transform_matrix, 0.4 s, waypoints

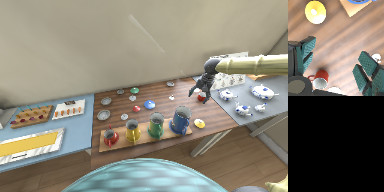R 630 -385 961, -1 0 -100, 67 74 0, 86. Base. Camera 131 -4 1489, 70 -2 -71, -3 -100 0
matrix: -0.744 0.668 -0.007 0.630 0.668 0.744 0.002 -0.385 0.007 -0.003 -1.000 0.961; gripper: 0.086
base: 0.000 0.000 0.000

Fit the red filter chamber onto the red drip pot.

matrix: -0.378 0.926 -0.002 0.696 0.926 0.378 -0.001 -0.454 0.000 -0.002 -1.000 0.919
